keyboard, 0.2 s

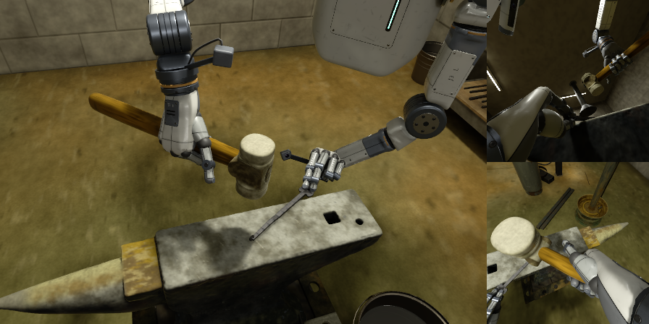R -25 446 445, 51 84 19, -40 43 -81, 0, tips 64 97 78, 21 33 77, 5 30 64, -11 29 57, -27 33 62. L 169 538 467, -36 -3 -93, -1 100 -3, 0, tips 15 -40 124, 24 -51 126, 7 -53 125, -10 -43 56, -22 -42 51. Camera 539, 4 71 70, 100 -6 0

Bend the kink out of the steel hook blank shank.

R> s1
